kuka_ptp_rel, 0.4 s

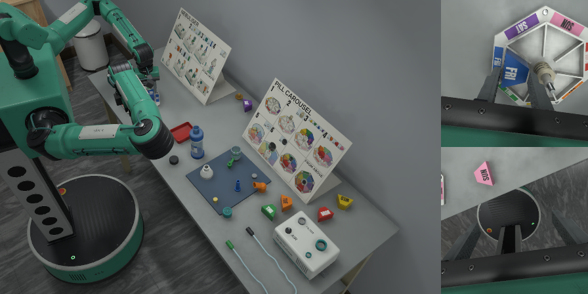R joints 116 40 -96 136 -69 83 -86, 357 -119 203, 0 0 -100, 0 -100 0, 110. L joints 99 42 -107 119 90 -76 -28, 487 159 60, 0 -1 -100, -97 23 0, 42. Torso joints 554. Base. Camera 263 -1215 1239, 26 60 -76, 92 -39 1

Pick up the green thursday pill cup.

R: PTP_REL {A1 -0.17, A2 0.04, A3 -0.16, A4 -0.01, A5 -0.24, A6 -0.09, A7 -0.07}
L: PTP_REL {A1 6.02, A2 -6.19, A3 4.77, A4 -3.78, A5 9.09, A6 -4.66, A7 2.03}
L: GRIP(54.9)
SET_torso({t1 1.3})
